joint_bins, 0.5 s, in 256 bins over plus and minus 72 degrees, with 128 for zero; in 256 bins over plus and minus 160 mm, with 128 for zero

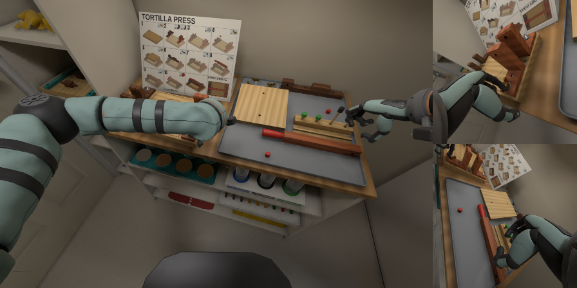R joints 58 112 -50 128 106 -50 35, 430 -340 176, 0 0 -100, 94 34 0, 14, tips 14 21 90, 14 58 92, 5 37 62. L joints 85 37 -77 107 100 -134 172, 495 74 63, 1 0 -100, -79 -61 -1, 28, tips 13 -12 104, 15 -68 105, 6 -36 63. Torso joints 230. Base. Camera 148 -2 496, 60 1 -80, 1 -100 0

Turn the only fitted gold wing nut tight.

128 127 128 127 128 128 128 45 128 128 128 128 128 128 128 128 128 137 137 115 126 120 151 114 83 128 128 128 127 127 128 128 128 128 129 128 128 128
